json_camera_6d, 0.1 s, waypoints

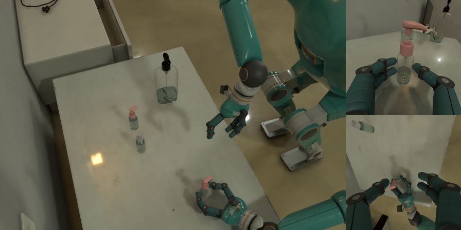R 147 55 987, -26 69 67, 87 -12 47, 58, tips 0 -38 145, 12 38 146, -12 37 147. L 102 251 1045, -75 -40 53, 64 -64 43, 33, tips 0 29 146, 12 -22 146, -12 -22 146. Camera 1455, 0 -58 -81
{"right": {"position": [0.147, 0.055, 0.987], "rotation": [-0.407, -0.712, 0.572, 0.875, -0.124, 0.468], "gripper": 0.058, "thumb": [0.000, -0.038, 0.145], "index": [0.012, 0.038, 0.146], "middle": [-0.012, 0.037, 0.147]}, "left": {"position": [0.102, 0.251, 1.045], "rotation": [-0.166, -0.661, -0.732, 0.641, -0.636, 0.429], "gripper": 0.033, "thumb": [0.000, 0.029, 0.146], "index": [0.012, -0.022, 0.146], "middle": [-0.012, -0.022, 0.146]}}

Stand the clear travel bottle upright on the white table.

{"right": {"position": [0.147, 0.054, 0.987], "rotation": [-0.410, -0.711, 0.571, 0.874, -0.127, 0.469], "gripper": 0.059, "thumb": [0.000, -0.037, 0.146], "index": [0.012, 0.038, 0.146], "middle": [-0.012, 0.038, 0.146]}, "left": {"position": [0.108, 0.253, 1.041], "rotation": [-0.160, -0.663, -0.731, 0.641, -0.633, 0.433], "gripper": 0.059, "thumb": [0.000, 0.039, 0.145], "index": [0.012, -0.038, 0.147], "middle": [-0.012, -0.038, 0.147]}}
